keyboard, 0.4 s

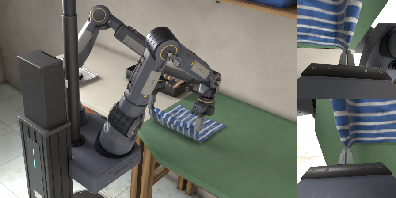R 261 817 1246, -8 99 -9, 63 13 77, 2. L 64 817 1407, -8 99 -9, -63 -12 -77, 3. Base. Camera 919, 3 49 87, 100 -7 0

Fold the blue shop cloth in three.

R> d17 f16 w22 k6 j5 x2 L> d19 f16 w23 k6 j5 z3
